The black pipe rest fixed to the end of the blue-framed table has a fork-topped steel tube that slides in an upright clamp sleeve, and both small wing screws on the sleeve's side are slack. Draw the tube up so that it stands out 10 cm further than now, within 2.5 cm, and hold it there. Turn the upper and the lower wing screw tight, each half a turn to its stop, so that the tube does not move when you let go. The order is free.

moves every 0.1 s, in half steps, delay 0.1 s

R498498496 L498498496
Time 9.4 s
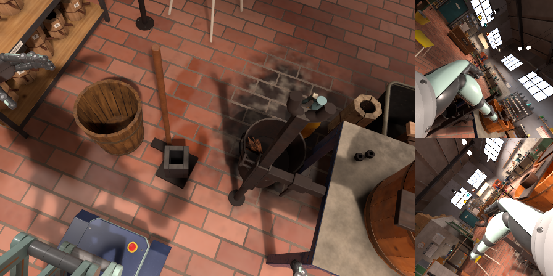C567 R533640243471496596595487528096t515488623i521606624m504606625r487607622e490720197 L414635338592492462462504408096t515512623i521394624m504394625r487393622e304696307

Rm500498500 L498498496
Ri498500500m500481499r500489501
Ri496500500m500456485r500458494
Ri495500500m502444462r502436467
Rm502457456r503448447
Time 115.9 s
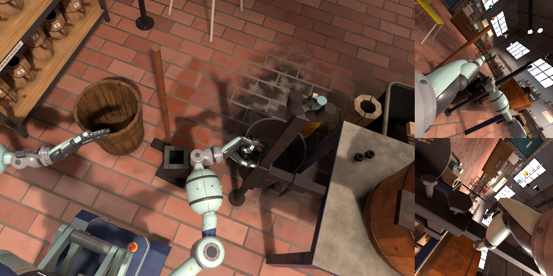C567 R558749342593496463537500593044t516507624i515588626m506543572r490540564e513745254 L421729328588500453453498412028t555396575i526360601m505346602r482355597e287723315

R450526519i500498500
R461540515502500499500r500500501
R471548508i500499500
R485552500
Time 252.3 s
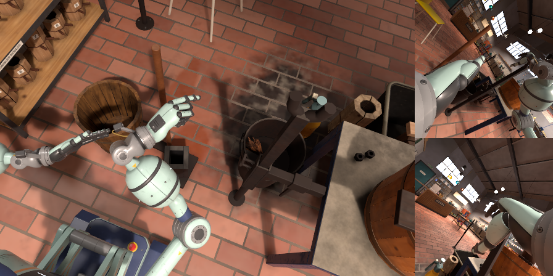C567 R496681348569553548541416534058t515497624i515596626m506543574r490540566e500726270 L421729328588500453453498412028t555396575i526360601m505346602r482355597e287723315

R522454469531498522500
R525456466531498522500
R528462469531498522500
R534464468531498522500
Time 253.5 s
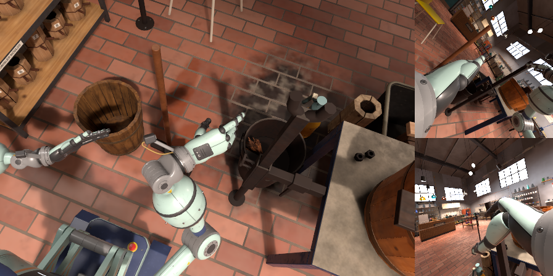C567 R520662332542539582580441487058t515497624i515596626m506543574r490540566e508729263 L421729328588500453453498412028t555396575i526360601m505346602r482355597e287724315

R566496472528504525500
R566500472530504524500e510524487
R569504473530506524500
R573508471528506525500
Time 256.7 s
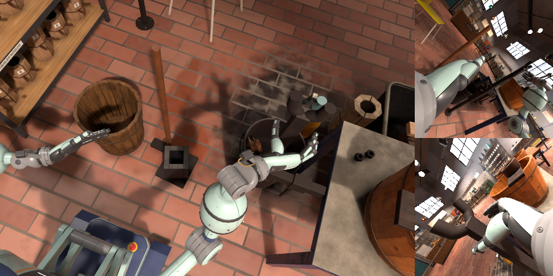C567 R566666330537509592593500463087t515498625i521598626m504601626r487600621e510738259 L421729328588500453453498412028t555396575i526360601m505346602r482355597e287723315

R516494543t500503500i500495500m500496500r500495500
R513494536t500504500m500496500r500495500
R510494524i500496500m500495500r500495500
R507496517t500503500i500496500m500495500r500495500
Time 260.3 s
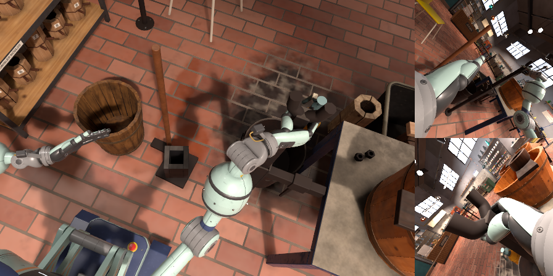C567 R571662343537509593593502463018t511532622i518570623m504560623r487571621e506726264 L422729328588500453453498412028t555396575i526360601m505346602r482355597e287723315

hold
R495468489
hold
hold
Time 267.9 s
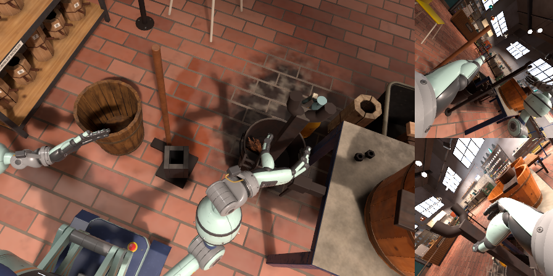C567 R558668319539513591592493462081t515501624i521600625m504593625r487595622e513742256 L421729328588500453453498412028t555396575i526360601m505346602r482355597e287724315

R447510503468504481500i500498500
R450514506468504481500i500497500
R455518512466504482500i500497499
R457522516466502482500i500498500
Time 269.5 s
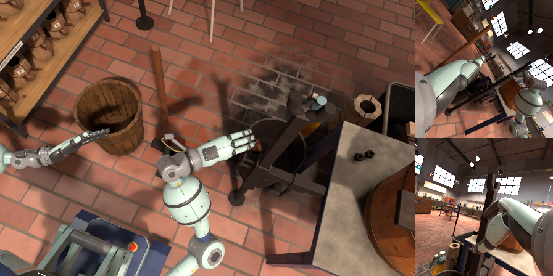C567 R531695334564559549568427500080t515499624i521594625m504594625r487595621e512741256 L421729328588500453453498412028t555396575i526360601m505346602r482355597e287723315

R486546528466500486500
R489548524466500486500
R492550523463500485500
R494552522463500485500e491504510
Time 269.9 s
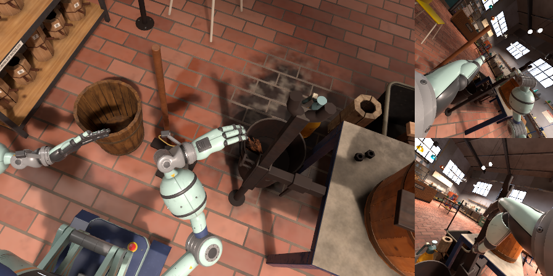C567 R528706340571563532560422518080t515499624i521594625m504594625r487595621e511742258 L421729328588500453453498412028t555396575i526360601m505346602r482355597e287723315

R494552522466502486500e491502510
R497552519466502486500e489506511
R497552519464500487500
R499554518464500487500
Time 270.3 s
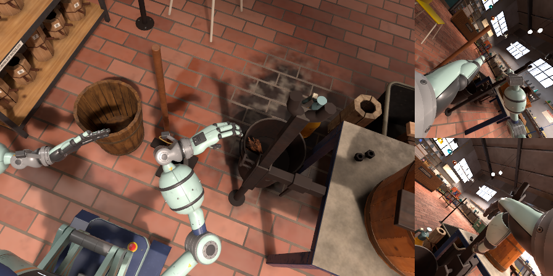C567 R528717344578561515552423538080t515499624i521594625m504594625r487595621e510743259 L421729328588500453453498412028t555396575i526360601m505346602r482355597e287723315

R501556517464500487500
R504556516464502487500
R507556512466502486500
R507556510466502486500
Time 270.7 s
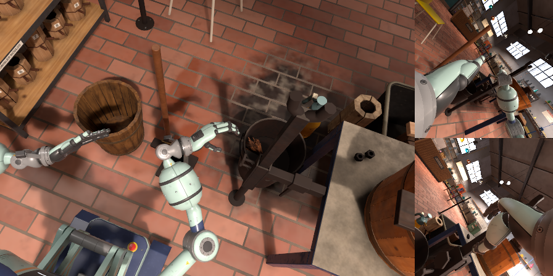C567 R529728348584554499546431556080t515499624i521594625m504594625r487595621e508745260 L421729328588500453453498412028t555396575i526360601m505346602r482355597e287723315

R510556509464502487500
R512556508464502487500
R513556505467502488500e487510510
R514556503466502486500
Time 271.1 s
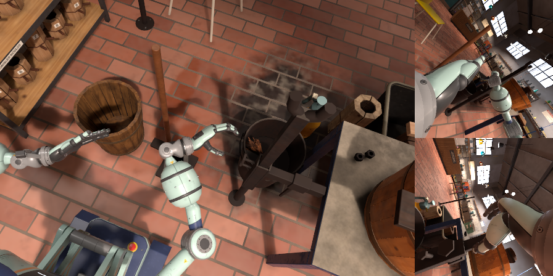C567 R531740350589543484540443572080t515499624i521594625m504594625r487595621e507748261 L421729328588500453453498412028t555396575i526360601m505346602r482355597e287723315

R517554499464502487500
R519556498464502487500
R522554495466502486500
R525552494466504486500
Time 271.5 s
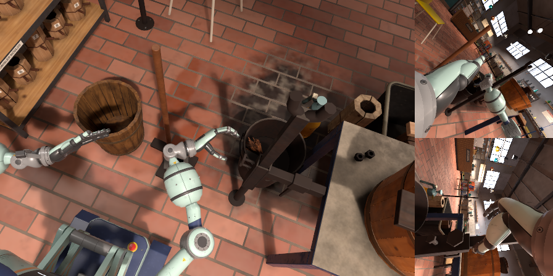C567 R535752350592528473537459583080t515499624i521594625m504594625r487595621e505750261 L421729328588500453453498412028t555396575i526360601m505346602r482355597e287723315

R527552491464504487500
R527550491464504487500
R527544486469504487500
R525538487474504489500
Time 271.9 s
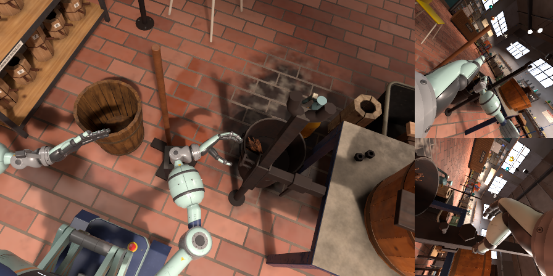C567 R541762349593510465536477590080t515499624i521594625m504594625r487595621e504753262 L421729328588500453453498412028t555396575i526360601m505346602r482355597e287723315

R519528490479502492500
R512518493484502494500
R506506493
R500500496
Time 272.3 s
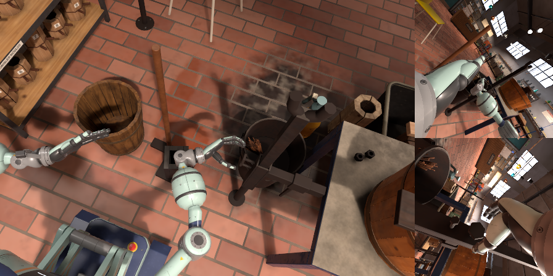C567 R545767347593499462537487592080t515499624i521594625m504594625r487595621e504755261 L421729328588500453453498412028t555396575i526360601m505346602r482355597e287723315

hold
hold
Rm500499500
Rt500497500i499503500m500488499r500492500
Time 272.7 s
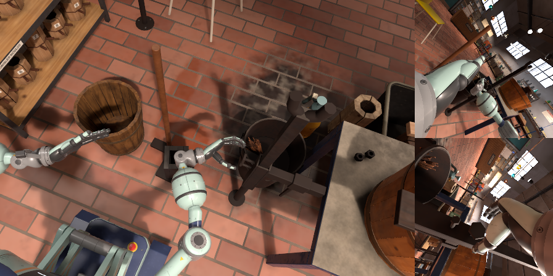C567 R545768347593500462537487592080t515499624i521594625m504594625r487595621e504755261 L421729328588500453453498412028t555396575i526360601m505346602r482355597e287723315

Rt500493500i497508500m501462482r500467491
Rt500490499i495510499m502454463r502449468
Rt500491499m502466456r503456451
Ri497503499m501485470r502479457
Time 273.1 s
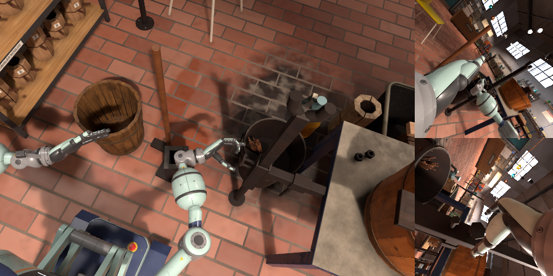C567 R545768347593500462537487592071t515491624i517604625m505551599r488552602e504755261 L421729328588500453453498412028t555396575i526360601m505346602r482355597e287723315

Rr501495475
Rm500498493
Rm500500495r500500496
R503498497t500503501i500497501r500500498
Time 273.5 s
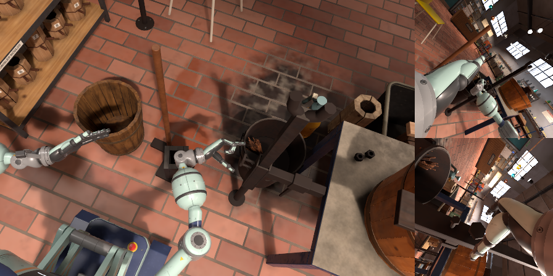C567 R545768347593500462537487592071t515488623i515604624m506543576r490540567e504755261 L421729328588500453453498412028t555396575i526360601m505346602r482355597e287723315

R510498493t500507501i500493501e493494509
R515498489t500510501i500490501e497496503
R517496489t500511501i500490500
R515498489t500510500
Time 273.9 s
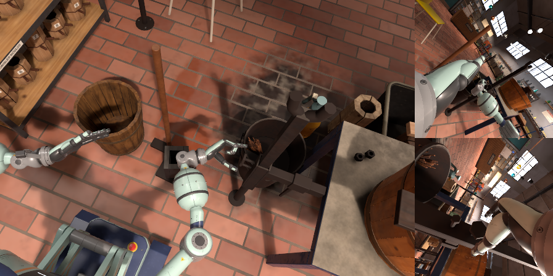C567 R548767346593500462537487592058t515496624i515595627m506544574r490540566e505754261 L421729328588500453453498412028t555396575i526360601m505346602r482355597e287724315

R513498490t500511500i500494499
R508498492t500510500
R505498496t500505500i500495500
Rt500503500i500496500
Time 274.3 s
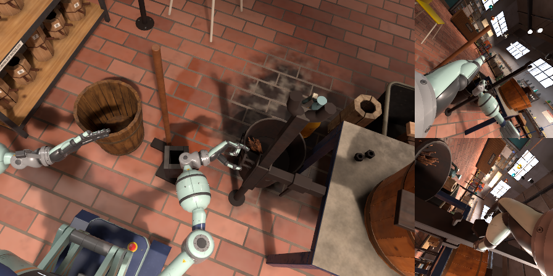C567 R550768345593500462537487592042t515508624i515587625m506544574r490540566e506754259 L421729328588500453453498412028t555396575i526360601m505346602r482355597e287723315

Rt501514499i501484499m500500498r500500498
Rt500501500i500498500m501500500r500500501
Rm500500501r500500501
Rr500500501
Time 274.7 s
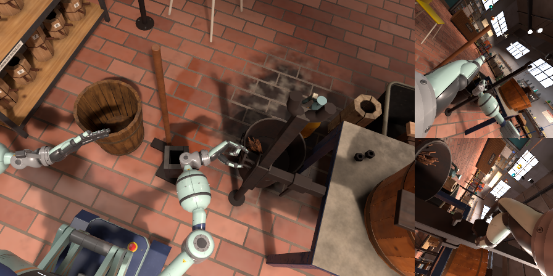C567 R550768345593500462537487592031t515515624i516579625m506544573r490540566e506754259 L421729328588500453453498412028t555396575i526360601m505346602r482355597e287723315

hold
Rt500504500i500495500
Rt500506500
Rt500506500i500495500
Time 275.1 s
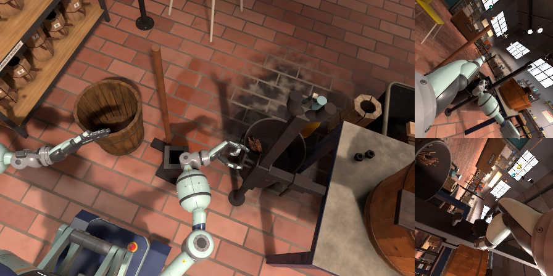C567 R550768345593500462537487592035t515512624i515581625m506544575r490540566e506754259 L421729328588500453453498412028t555396575i526360601m505346602r482355597e287724315

Rt500504500i500495500
Rt500503500i500495500
Rt500503500i500495500
Rt500504500i500501500
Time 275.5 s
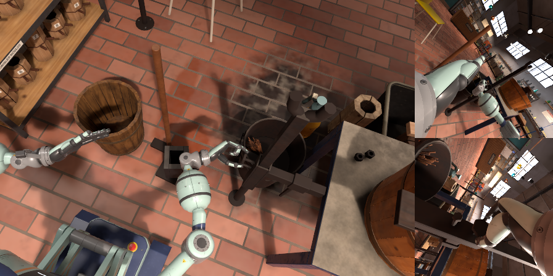C567 R550768345593500462537487592028t515517624i515576625m506544575r490540566e506754259 L421729328588500453453498412028t555396575i526360601m505346602r482355597e287723315

Rt500504500i500501500
Rt500505499i500493499m500500499
Rt501517496i502481496m500500497r500500498
Rt502528492i503470492r500500497
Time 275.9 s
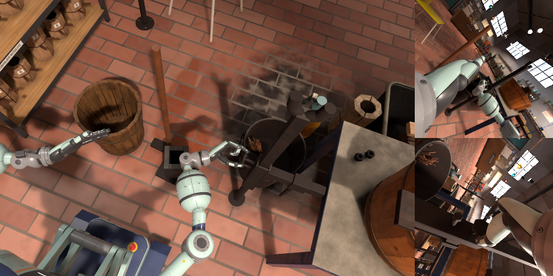C567 R550768345593500462537487592025t515519624i515576625m506544574r490540566e506754259 L421729328588500453453498412028t555396575i526360601m505346602r482355597e287724315

Rt503531491i504469491m500500497
R498496496506500499500i504469490m500500497r500500497
R498496496518500497500i504469490m500500497r500500497
R498496496522500495500t503531490m500500497
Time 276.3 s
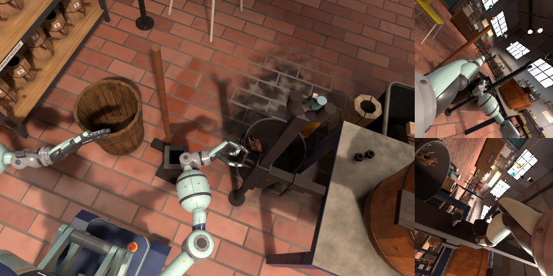C567 R550768345593501462537485592023t515520624i516574625m506544570r490540562e506754259 L421729328588500453453498412028t555396575i526360601m505346602r482355597e287723315

Rm501500497r500500497
hold
R498496496m500500497r500501497
hold
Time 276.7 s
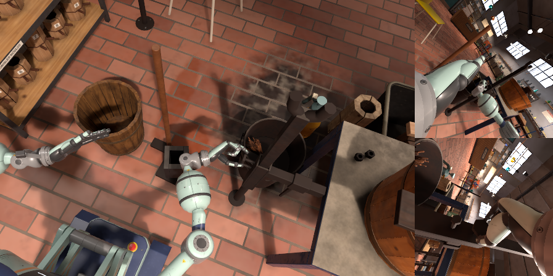C567 R550768345593502463537477590023t514521624i514574625m507544567r490540559e506755259 L421729328588500453453498412028t555396575i526360601m505346602r482355597e287723315

Rm500500497r500501498
hold
R498494496
Rm500501499r500501499
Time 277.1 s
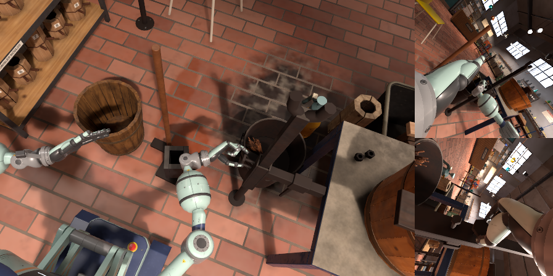C567 R550768345593502463537477590023t515521624i514574625m507544564r490541557e506755259 L421729328588500453453498412028t555396575i526360601m505346602r482355597e287723315

hold
hold
Rt501516497i503484497
Rt499500500i500499500m500499500r500499501
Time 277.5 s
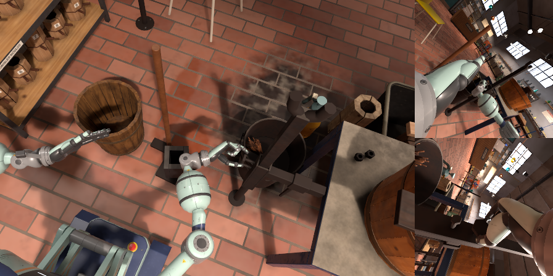C567 R550768345593502463537477590024t515521624i514574625m507545563r490542556e506755259 L421729328588500453453498412028t555396575i526360601m505346602r482355597e287723315

Rt500499500i500501500
hold
Rt499500500i499500500
Rt499500500i500501500
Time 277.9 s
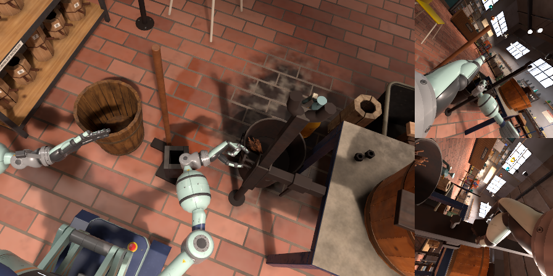C567 R550767345593502463537477590027t515518624i514576625m507544563r490541557e506755259 L421729328588500453453498412028t555396575i526360601m505346602r482355597e287723315

Rt500496500i500504500m500500501
Rt500490500i501509500m500500506r500499504
Rt500489500i501511500m500499507r500499506
Rt500489500i501511500m500499507
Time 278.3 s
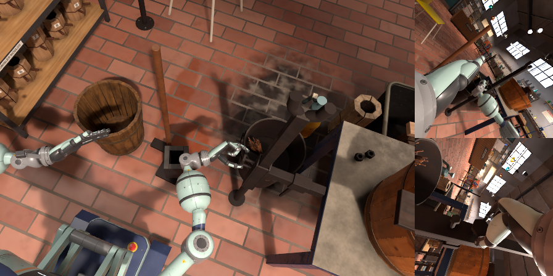C567 R550767345593502463537477590036t515512625i514583625m507544566r490541559e506755259 L421729328588500453453498412028t555396575i526360601m505346602r482355597e287723315

Rt500490500i500510500m500500506r500500505
Rt500490500i500510500
Ri500506500r500500503
Ri500502500
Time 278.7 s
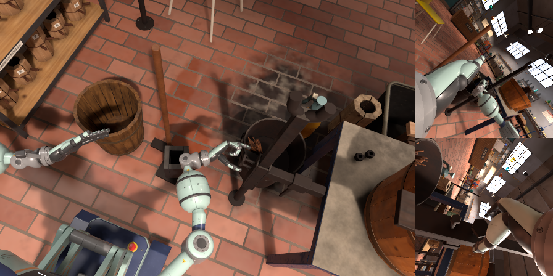C567 R550767345593502463537477590055t515499625i515596625m507543573r490540565e506755259 L421729328588500453453498412028t555396575i526360601m505346602r482355597e287724315

R495498498m500500501
R487498501
R476496506
R468492511
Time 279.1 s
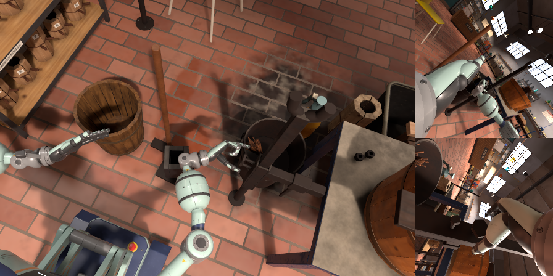C567 R549767346593502463537477590058t515497625i515597625m507543574r490540566e506755259 L421729328588500453453498412028t555396575i526360601m505346602r482355597e287724315

R466486512505498502500
R475478506512496503500
R478470500520494507500
R478460499527494508500
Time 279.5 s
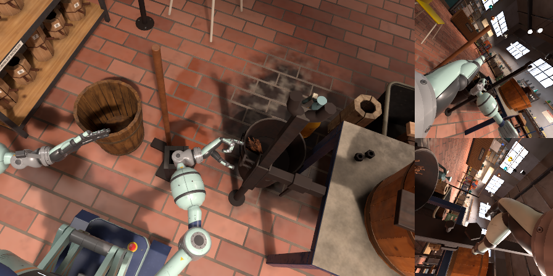C567 R543765348593506465535472589058t515497625i515597625m507543574r490540566e504755261 L421729328588500453453498412028t555396575i526360601m505346602r482355597e287724315

R474452500533494510500
R476446499535492511500e502486506
R479444496537492510500
R482442493536494509500
